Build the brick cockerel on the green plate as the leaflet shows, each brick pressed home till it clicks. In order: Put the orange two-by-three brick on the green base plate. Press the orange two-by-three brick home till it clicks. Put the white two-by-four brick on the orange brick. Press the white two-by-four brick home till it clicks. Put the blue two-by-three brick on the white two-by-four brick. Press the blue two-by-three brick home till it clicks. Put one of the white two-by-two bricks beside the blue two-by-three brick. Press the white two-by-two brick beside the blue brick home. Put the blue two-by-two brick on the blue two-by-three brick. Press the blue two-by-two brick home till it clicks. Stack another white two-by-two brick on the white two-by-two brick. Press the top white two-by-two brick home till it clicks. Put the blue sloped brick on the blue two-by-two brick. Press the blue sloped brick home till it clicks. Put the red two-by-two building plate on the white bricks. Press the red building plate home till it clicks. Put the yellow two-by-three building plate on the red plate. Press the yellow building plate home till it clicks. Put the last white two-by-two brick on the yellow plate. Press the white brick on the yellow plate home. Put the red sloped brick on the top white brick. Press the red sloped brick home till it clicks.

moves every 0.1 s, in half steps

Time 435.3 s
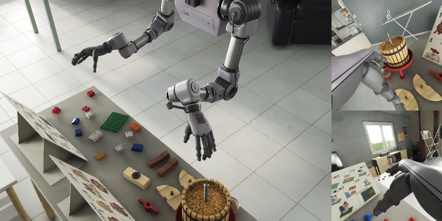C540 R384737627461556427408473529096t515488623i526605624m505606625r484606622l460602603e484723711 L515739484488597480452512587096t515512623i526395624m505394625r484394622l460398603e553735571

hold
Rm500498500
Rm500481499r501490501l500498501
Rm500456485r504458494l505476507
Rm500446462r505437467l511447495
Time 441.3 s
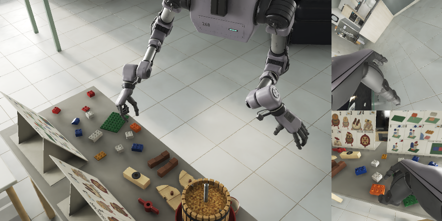C540 R443781579538582458420507440030t515516624i523577626m505543574r489540566l473538560e483716682 L616767521515598512426503568096t515512623i526395624m505394625r484394622l460398603e617729609

R505514491
R513526482
R517536475
R516540477501500498500
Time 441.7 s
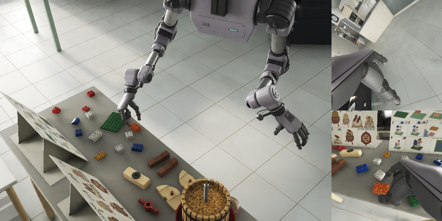C540 R446786575539582458420507440030t515516624i523577626m505543574r489540566l473538560e488721677 L616767521515598512426503568096t515512623i526395624m505394625r484394622l460398603e617729609

R508534486
R504524493
R501514498
hold
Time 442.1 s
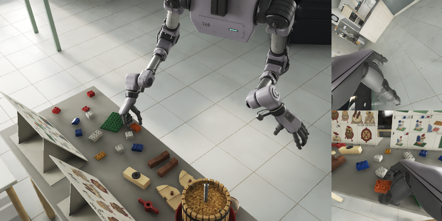C540 R447791573539582458420507440030t515516624i523577626m505543574r489540566l473538560e491724673 L616767521515598512426503568096t515512623i526395624m505394625r484394622l460398603e617729609

hold
Rt500502500i500498500
Rt500506500i499495500
Rt500509500i499491500
Rt500511500i499490500
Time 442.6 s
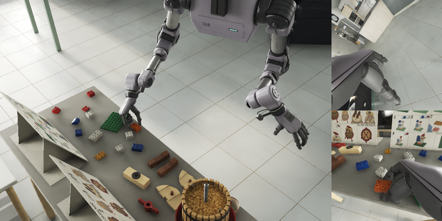C540 R447791573539582458420507440019t515523624i523570626m505543574r489540566l473538560e491724673 L616767521515598512426503568096t515512623i526395624m505394625r484394622l460398603e617729609

Rt501504499i500495499
Rt502515496i499484495m500500498r500500498l500500498
Rt503527491i498473489m500500497r500500497
Rt504536485i497466483m500500497r500500497l500500497
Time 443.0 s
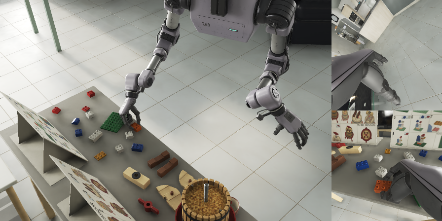C540 R447791573539582458420507440013t513526624i522566625m505544572r489540564l473538558e491724673 L616767521515598512426503568096t515512623i526395624m505394625r484394622l460398603e617729609

R499498502t505536485i497466483m500500497r500500497
R496488502500502500500m500500497r500500497l500500498
R490476505500506500500t508534486i497467484m500500497r500500497l500500498
R483476509500516500500t510531488i498469486m500500497r500500497l500500498
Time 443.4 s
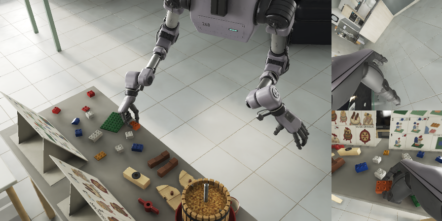C540 R445788574538582457418507443012t510528623i522566625m505544568r489540560l473538555e490723674 L616767521515598512426503568096t515512623i526395624m505394625r484394622l460398603e617729609

R477482512500526500500t510528490i498472488m500500497r500501497l500501498
R476490513500534500500t510525492i498475490m500500497r500501497l500501498
R476494513500536500500t508523493i498477492m500500497l500501498
R477494512499538502500t507521493i498479492r500501498l500501498
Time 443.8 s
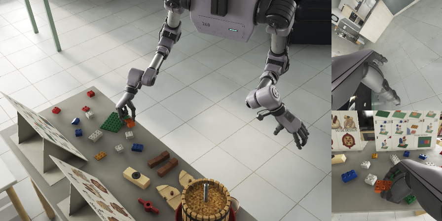C540 R439785577526582449407508464013t514527624i522566625m505544564r488541557l473539552e493723676 L616767521515598512426503568096t515512623i526395624m505394625r484394622l460398603e617729609

R478494510499536502500t505521494i498479493m500501498
R479496511500538500500t505520494i498480493r500501499l500501499
R479496511500538500500i498479493m500501499r500501500
R479496511500538500500
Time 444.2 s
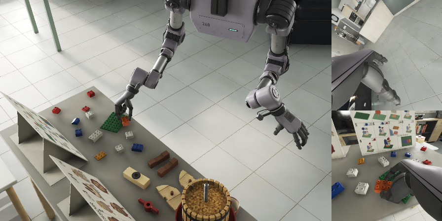C540 R434784579512582444401507490014t515526624i522566625m505545563r488543556l472540551e499724674 L616767521515598512426503568096t515512623i526395624m505394625r484394622l460398603e617729609

R480496509500538500500t505523493i498477491
R479496508500538500500
R479498508500536500500
R478498510500536500500
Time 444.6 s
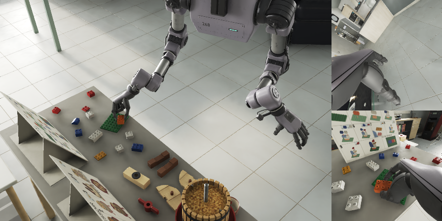C540 R429784581496582443402508517014t515526624i522566625m505545563r488543556l472540551e502727670 L616767521515598512426503568096t515512623i526395624m505394625r484394622l460398603e617729609

R478498510500536500500t505525492i498476491
R477498512500538500500
R475498511502536501500
R476500509502530501500
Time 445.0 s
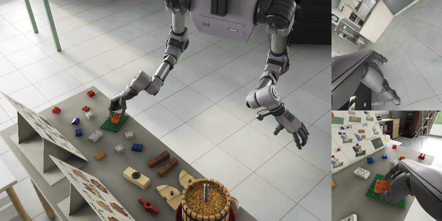C540 R424783583482582446409507542014t515526624i522566625m505545563r488543556l472540551e503729665 L616767521515598512426503568096t515512623i526395624m505394625r484394622l460398603e617729609

R478504510500524500500
R483512509500516500500
R490518505
R497514501
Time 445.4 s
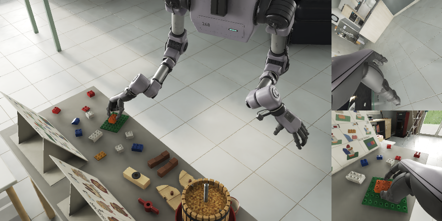C540 R420786585477582448414507550014t515526624i522566625m505545563r488543556l472540551e502731661 L616767521515598512426503568096t515512623i526395624m505394625r484394622l460398603e617729609

R498508499
R500504500
Rt504524492i498477491
hold
